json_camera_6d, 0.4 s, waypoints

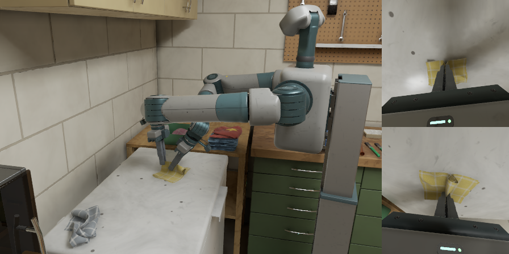R -89 190 1487, -49 74 46, -41 27 -87, 3. L -133 166 1499, 12 96 24, 41 -27 87, 4. Base. Camera 665, 1 -95 -30
{"right": {"position": [-0.089, 0.190, 1.487], "rotation": [0.770, 0.616, -0.165, -0.405, 0.273, -0.873], "gripper": 0.003}, "left": {"position": [-0.133, 0.166, 1.499], "rotation": [-0.906, 0.006, 0.423, 0.405, -0.271, 0.873], "gripper": 0.004}, "base": [0.000, 0.000, 0.000]}

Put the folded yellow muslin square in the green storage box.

{"right": {"position": [-0.089, 0.190, 1.487], "rotation": [0.776, 0.609, -0.164, -0.405, 0.283, -0.869], "gripper": 0.000}, "left": {"position": [-0.133, 0.163, 1.498], "rotation": [-0.906, 0.006, 0.423, 0.405, -0.271, 0.873], "gripper": 0.014}, "base": [0.000, 0.000, 0.000]}
